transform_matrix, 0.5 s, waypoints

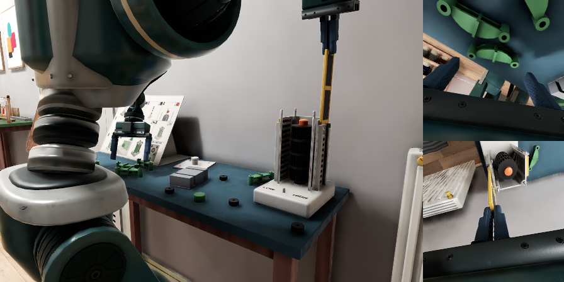R 469 -230 384, 20 2 -98, -9 100 0, 4. L 223 327 67, -30 -22 -93, 59 -81 1, 110. Base. Camera -184 -521 285, 67 72 -18, 73 -68 0
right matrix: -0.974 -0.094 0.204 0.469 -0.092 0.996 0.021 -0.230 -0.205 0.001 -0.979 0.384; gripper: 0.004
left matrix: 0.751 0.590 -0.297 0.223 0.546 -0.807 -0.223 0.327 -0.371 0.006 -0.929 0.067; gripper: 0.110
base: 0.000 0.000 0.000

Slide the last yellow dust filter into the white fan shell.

right matrix: -0.974 -0.094 0.204 0.469 -0.091 0.996 0.024 -0.229 -0.205 0.004 -0.979 0.371; gripper: 0.000
left matrix: 0.752 0.589 -0.296 0.223 0.544 -0.808 -0.225 0.328 -0.372 0.008 -0.928 0.067
